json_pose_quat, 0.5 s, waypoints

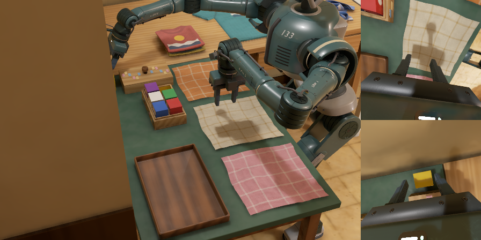R 702 -265 108, 47 0 -88, 3 -100 1, 69. L 360 117 129, 1 -8 -100, -100 0 -1, 49. Base. Camera 834 1271 1062, -20 -75 -63, -96 29 -3
{"right": {"position": [0.702, -0.265, 0.108], "rotation": [0.001, 0.970, 0.013, 0.243], "gripper": 0.069}, "left": {"position": [0.360, 0.117, 0.129], "rotation": [0.025, 0.707, -0.706, 0.033], "gripper": 0.049}, "base": [0.000, 0.000, 0.000]}

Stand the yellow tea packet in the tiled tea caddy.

{"right": {"position": [0.703, -0.268, 0.067], "rotation": [0.000, 0.972, 0.008, 0.235]}, "left": {"gripper": 0.050}}
